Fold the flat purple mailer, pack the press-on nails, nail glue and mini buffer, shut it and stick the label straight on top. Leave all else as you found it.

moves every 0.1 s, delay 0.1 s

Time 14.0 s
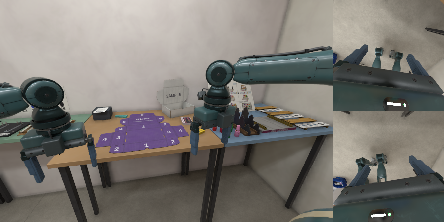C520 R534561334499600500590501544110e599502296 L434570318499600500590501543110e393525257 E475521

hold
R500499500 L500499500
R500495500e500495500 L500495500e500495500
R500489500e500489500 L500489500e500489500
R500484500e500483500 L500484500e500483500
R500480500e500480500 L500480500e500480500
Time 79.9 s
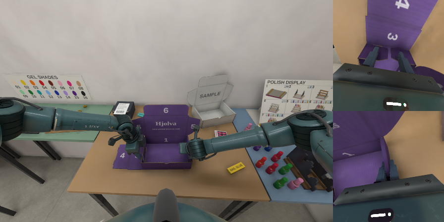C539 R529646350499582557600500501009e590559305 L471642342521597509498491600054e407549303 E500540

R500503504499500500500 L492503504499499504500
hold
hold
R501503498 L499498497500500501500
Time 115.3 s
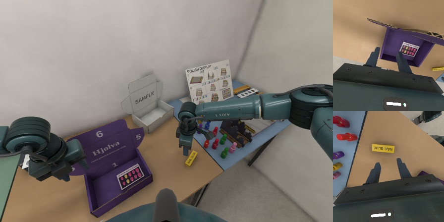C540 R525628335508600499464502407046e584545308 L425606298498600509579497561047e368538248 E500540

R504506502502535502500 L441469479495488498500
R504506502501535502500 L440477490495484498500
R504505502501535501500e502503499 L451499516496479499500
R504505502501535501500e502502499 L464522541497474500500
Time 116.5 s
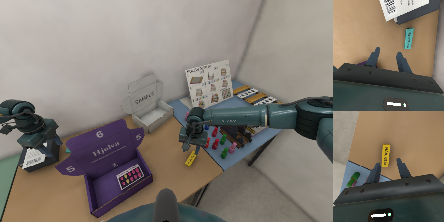C540 R529636337501600499405501532046e590551305 L382623332501600499501501600047e373538264 E500540

R502502501501518501500 L489532546501481501500
L492524535501486501500
R500500499500501500500 L496514521501491500500
hold
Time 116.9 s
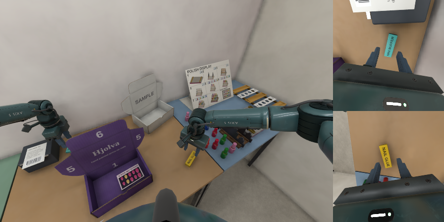C540 R530637337500600500418500557046e591552304 L376636350500600499473501596047e386547284 E500540

hold
L500500501501501501500
L500500501
hold
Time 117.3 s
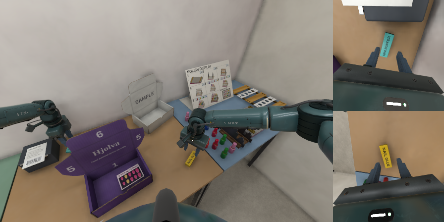C540 R530637337500600500418500557046e591552304 L376637352500600500470500596047e388549287 E500540

hold
hold
R503514499 L504514499500501500503
R506527499500501500500 L507527497500502500500
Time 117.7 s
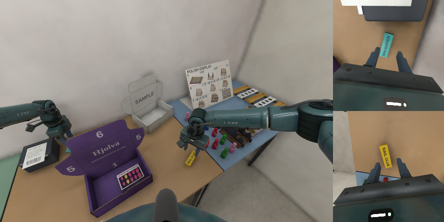C540 R530637337500600500418500557046e591552304 L376637352500600500471500596047e388548286 E500540

R507531498 L507530497500503500500
R504525500 L505525499
R502521499 L502521499500501500500
R501517500 L501518499
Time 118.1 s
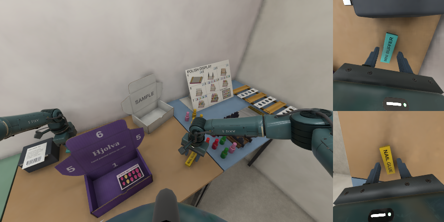C540 R532649337500600500418500557046e590558303 L378649351500600500474500597050e391555288 E500540

R501510500500501500500 L500510500
L501504500
R500500500 L500500500
R500500500500500500497 L500500499500500500497
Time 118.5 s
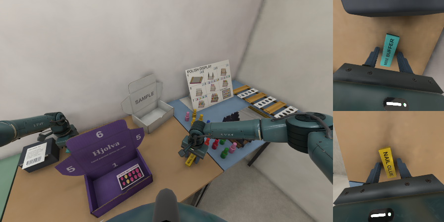C540 R533653337500600500419500558046e589561303 L379652351500600500474500597050e393558289 E500540

R500500500500500500496 L499500500500500500496
R500500500500500500497 L500500500500500500497
L500500500
R500500500500500500497 L500500500500500500497
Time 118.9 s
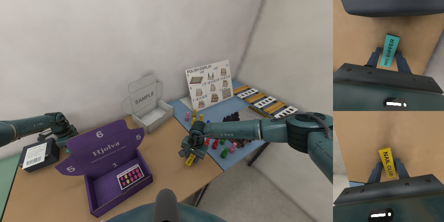C540 R533653336500600500419500558040e589561303 L379653351500600500474500597044e393558289 E500540

hold
R500500500500500500497 L500500500500500500497
hold
R500500500500500500497 L500500500500500500497
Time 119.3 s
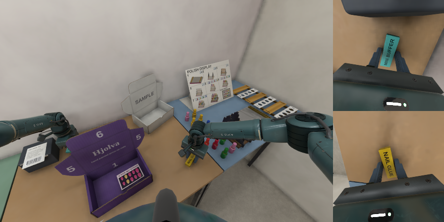C540 R533653336500600500419500558034e589561303 L378652351500600500474500597038e393558289 E500540

hold
R500500500500500500497 L500500500500500500497
hold
R500500500500500500497 L500500500500500500497
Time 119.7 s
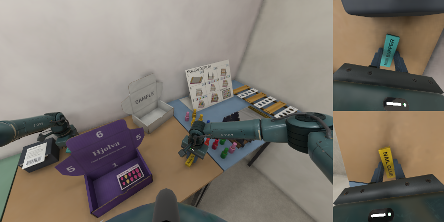C540 R533653337500600500419500558028e589561303 L378652351500600500474500597032e393558289 E500540

hold
hold
L500500500500500500497
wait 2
R500484500500499500500 L500483500
R500469499500496500500e508479502 L500465500500502500500
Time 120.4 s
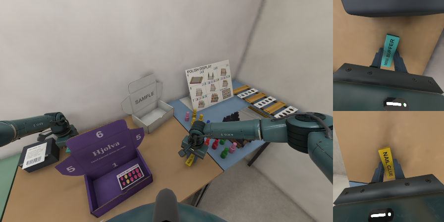C540 R533653337500600500419500558026e589561303 L378652351500600500474500597030e393558289 E500540

R502467496500485500500 L499448501500509500500
R506476491500474499500 L500442500500516500500
R507483490500467500500 L500437500500521500500e484464486
R507486490500464500500 L500437500500523500500
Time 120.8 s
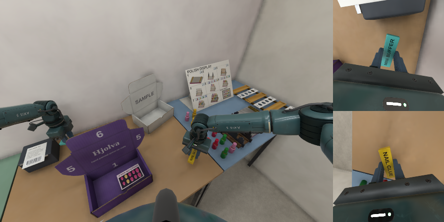C540 R534641335500600500409500541026e593553303 L378634351500600500486500599030e386546284 E500540

R507489489500464500500 L499448500500519500500
R507489489500464499500 L500463500499514500500
R507489490500464499500 L500481500499508500500
R506488490500464500500
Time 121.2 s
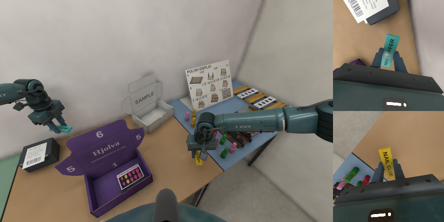C540 R537636330500600500401500490026e598549301 L378612351500600500513500599030e382536280 E500540

R507488490499464500500
R507488490499464499500e508486496
R507488490500464499500
R506488489500464500500
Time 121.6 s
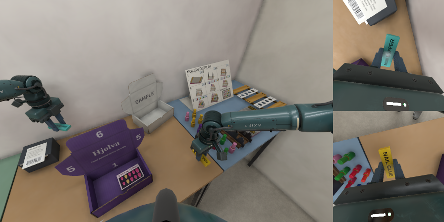C540 R540631326500600500419500441026e602544299 L378610351500600500516500599030e382535279 E500540

R506489490500466500500
R506491491500471500500
R503494495500482500500
hold
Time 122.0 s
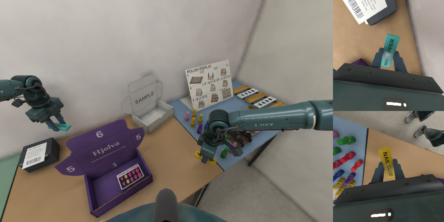C540 R542626322500600501455500411026e606541296 L378610351500600500516500599030e382535279 E500540

R500500500
hold
B500500501
B499499507
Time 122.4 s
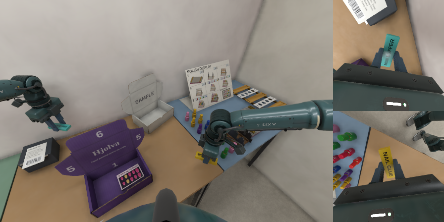C540 R542625322500600500461500408026e607540296 L378610351500600500516500599030e382535279 E500540

B498498519
B496497534
B495495547
B494494558
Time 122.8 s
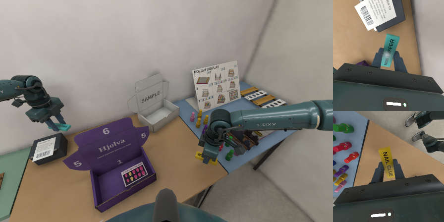C540 R542625322500600500461500408026e607540294 L378610351500600500516500599030e382535282 E500540

B493493567
B493493573
L500500499 B493492577
B493492577
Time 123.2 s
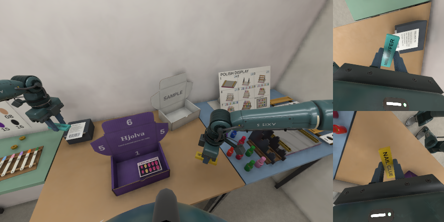C540 R542625322500600500461500408026e608540293 L378610351500600500516500599030e383535283 E500540

B492492575
B493493570
B494494563
B495495552
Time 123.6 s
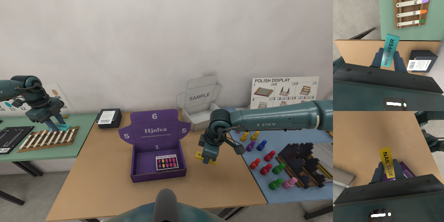C540 R542625322500600500461500408026e606540296 L378610351500600500516500599030e382535279 E500540

B496496540
B497498527
B498499513
hold
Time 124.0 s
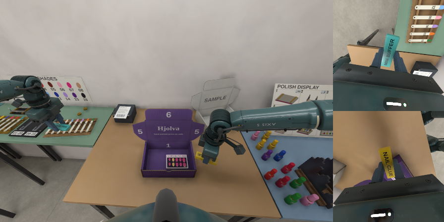C540 R542625322500600500461500408026e607540296 L378610351500600500516500599030e382535280 E500540

hold
hold
hold
hold
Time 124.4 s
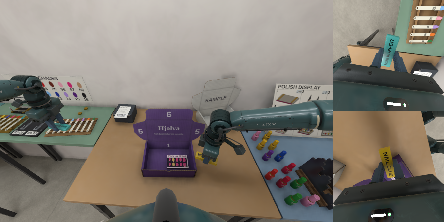C540 R542625322500600500461500408026e606540296 L378610351500600500516500599030e381535279 E500540

R494501502500486500500
R489502504500472500500
R485502505500465500500
R486502506500465499500
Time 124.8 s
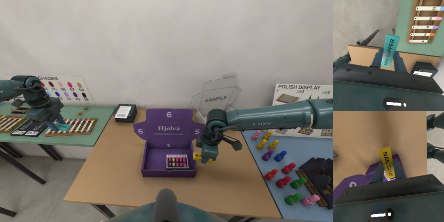C540 R540626323499600500479500402026e604540297 L378610351500600500516500599030e381535279 E500540

R486502506500466499500
R486502505500466500500
R486502505500465500500e487499508
R486502506501465500500e485497509
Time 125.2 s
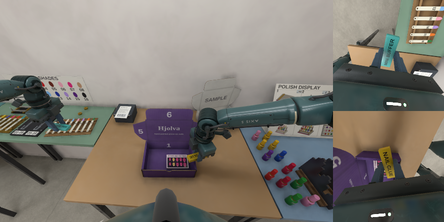C540 R533627325500600500534500406026e599541301 L378610351500600500516500599030e382535279 E500540

R486502506501465500500
R486502505500465500500
R486502505500465500500
R486502505500466499500
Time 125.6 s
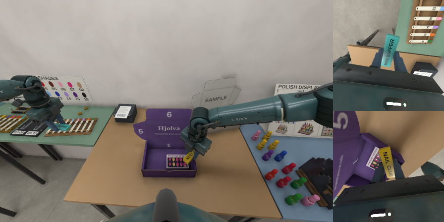C540 R527628327500600500576500435026e593541304 L378610351500600500516500599030e382535279 E500540

R486502505500465499500
R486502505500466500500
R487502505500468500500
R488502504500472500500
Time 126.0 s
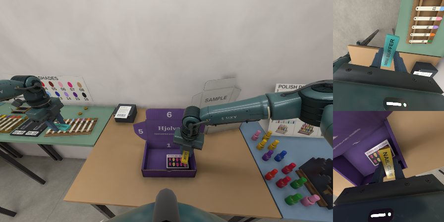C540 R522628329500600500596500473026e587542307 L378610351500600500516500599030e382535279 E500540

R493501503500483500500
R497500501500493500500
hold
hold
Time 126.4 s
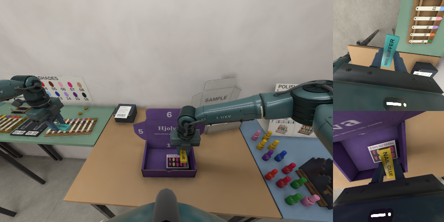C540 R519629330500600500600500500026e584542308 L378610351500600500516500599030e382535279 E500540

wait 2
R499518501
R498536502e490519502
R498541501e488521502
R499533501
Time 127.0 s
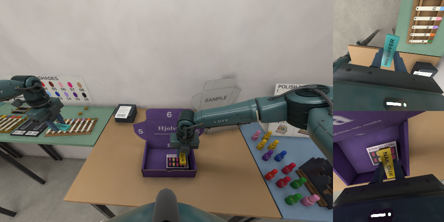C540 R519636331500600500600500500026e582547309 L378610351500600500516500599030e381535279 E500540

R500525500
R500519500
R500510500
hold
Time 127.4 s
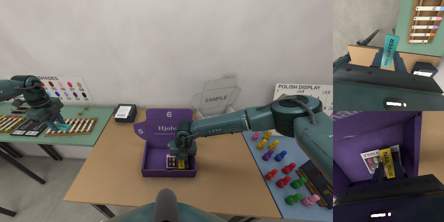C540 R518647331500600500600500500026e578553309 L378610351500600500516500599030e382535279 E500540

hold
R500500500500500500509 L518501494500507500500
R500498500 L537503488500514500500
R500484500 L553504483500519500500
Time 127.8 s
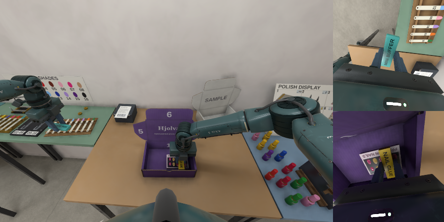C540 R518648331500600500600500500027e578553309 L381610350500600500519500598030e381535278 E500540

R500467500 L560504481500522500500
R502453500501501500500 L564505479500523500500e502496503
R507449500500502500500 L565505479500524500500e506494508
R525462500500506500500 L565505479500524499500e509495512
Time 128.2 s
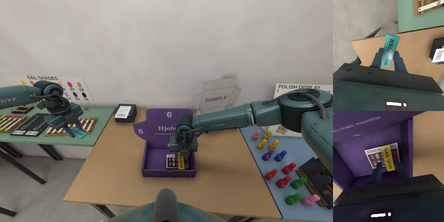C540 R518639331500600500600500500035e581546309 L401612344500600500544500590030e380533277 E500540

R541480500499510500500 L565506479499524499500
R542493499499511500500 L565507480499524500500
R531497499500508500500 L566508483500524500500
R515499500500504500500 L565511488500524499500e532500532
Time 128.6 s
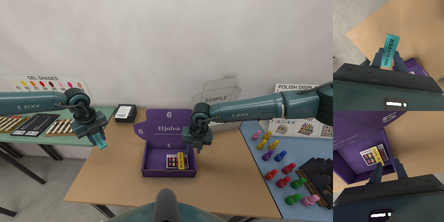C540 R532626331500600500599500488035e594539304 L432615335500600500575500566030e385532284 E500540

L565514493500524499500
R500500501 L566516498500524500500
L566518501500524500500
L565518502500523499500
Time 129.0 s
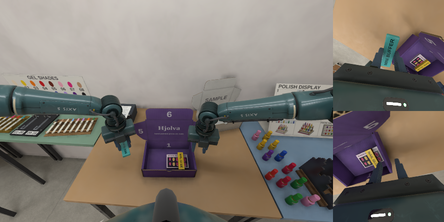C540 R536625331500600500599500484035e598539302 L459620331499600500593500537030e401534298 E500540

L561517502500522499500
L550514501500518499500
L536510501500513500500
L519506501500507500500
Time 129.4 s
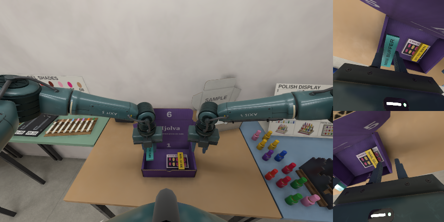C540 R536625331500600500599500484035e598539302 L484627332500600500600500506030e421540308 E500540

hold
hold
hold
hold
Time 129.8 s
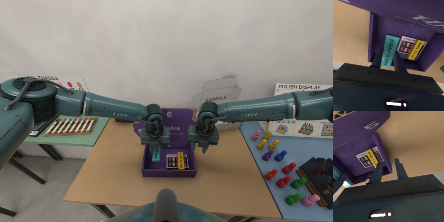C540 R536625331500600500599500484035e598539302 L489629333499600500600501500030e426542309 E500540

hold
L499499501
hold
hold
hold
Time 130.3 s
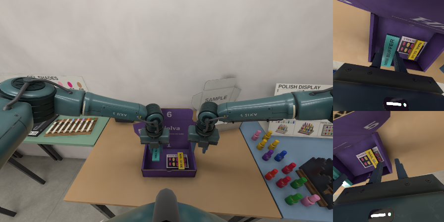C540 R536625331500600500599500484035e598539302 L489628333500600500600500500030e426542309 E500540

L500521498e503509500
L499541496e509519501
L499548496500501500500e510526500
L500540499
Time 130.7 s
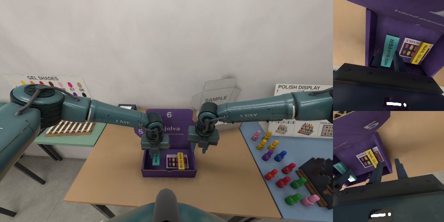C540 R536625331500600500599500484035e598539302 L489637332500600500600500500030e428546310 E500540

R500499500 L500530500
L500521500
L500511500
hold
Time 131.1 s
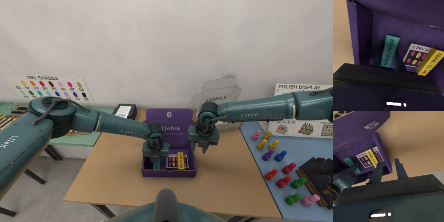C540 R536625331500600500599500484035e598539302 L489651332500600500600500499030e431554309 E500540

hold
hold
R504495504502511509465 L500499501500500500509
R508489509505522517500 L500496501
R512488511506527522500e541503470 L501480500
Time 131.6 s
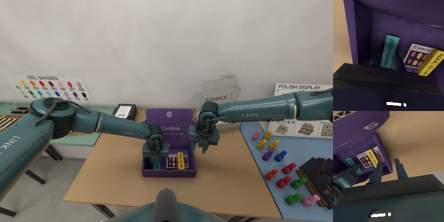C540 R536624331496600501598505479032e601539300 L489651332500600500600500499033e431555309 E500540

R512489511506527522500e537505468 L500461499501500500489
R513490512506528522500e533507467 L496446498502500500500
R513491513506528522500 L489444496505500500500
R513492513506527522500 L473466490514500500500
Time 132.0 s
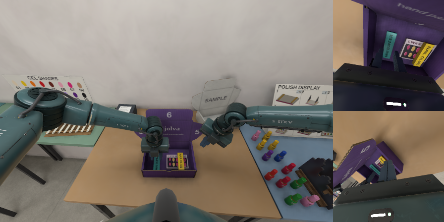C540 R541620336469593517576535445000e616542287 L488638331500600502600500499028e427546309 E500540

R514493512506527522500 L460494484521500500500
R513492512506527523500 L467517488517500499500
R513492513506526522500 L485528499508500499500
R513496521505523519500 L496533506
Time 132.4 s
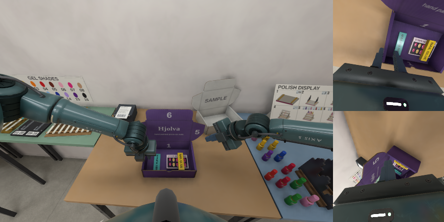C540 R546618341454580538540557428000e626546274 L477630327500598522600500499028e413538305 E500540

R510500528503519516500 L500529507
R505503531502512509500 L500518504
R502504529e491502517 L500507502501500500500
R501503519
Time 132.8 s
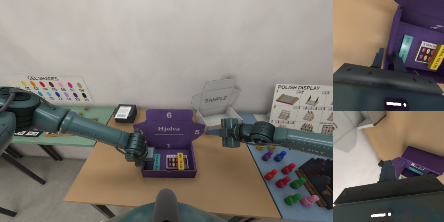C540 R551617352450564558500567426000e627552271 L475643329501597525600500499028e415546306 E500540

hold
hold
hold
hold
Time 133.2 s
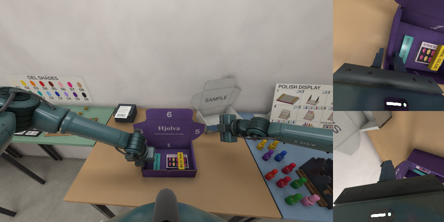C540 R551617357451564559499567426000e625550274 L475642329501596526600500499028e415546306 E500540

hold
L500500500500500500479
hold
hold
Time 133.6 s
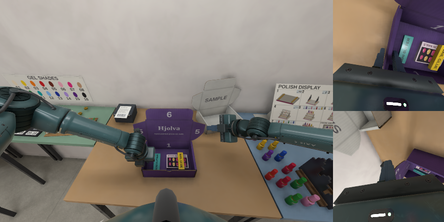C540 R551617357451564559499567426000e625550274 L475642329501596526600500499023e415546306 E500540

hold
hold
hold
R495500498 L500501500
R486501495 L500503500
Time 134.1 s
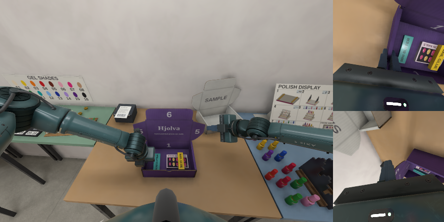C540 R551617357451564559499567426000e625550274 L475642329501596526600500499009e415546306 E500540

R483500489 L500504500
R488500484
R491500479
R489500476499499501500
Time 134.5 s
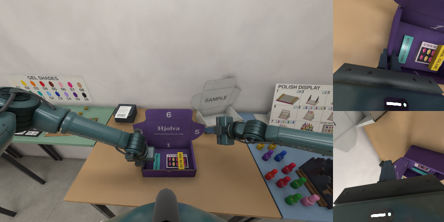C540 R547616353451564559499567426000e625554273 L475642329500596526600500500009e415546306 E500540

R484500477
R480500479
R477500483500502497500
R476499489500509490500e485515519
